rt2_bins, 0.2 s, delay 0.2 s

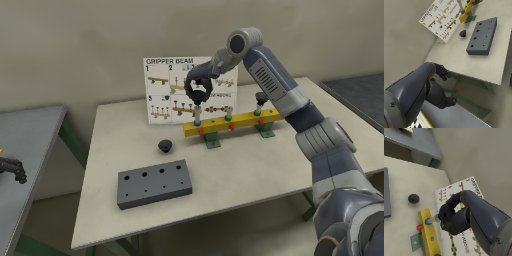R 622 -157 244, 7 0 -100, 70 71 5, 33, tips 15 22 124, 24 70 125, 6 69 125, -10 42 56, -22 41 51. L 422 381 192, 0 0 -100, -77 64 0, 52, tips 15 -13 124, 24 -81 125, 6 -80 125, -10 -40 66, -21 -39 60. Base. Head -13 45. Camera 113 -17 617, 69 -16 -71, -23 -97 0

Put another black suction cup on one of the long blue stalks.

0 129 128 125 128 129 128 205 128 128 128 128 128 128 128 128 128 128 128 128 128 128 128 128 128 128 128 128 128 117 128 128 128 128 128 128 128 128 128 128 128 128 128 128 128 128 128 128 128 128
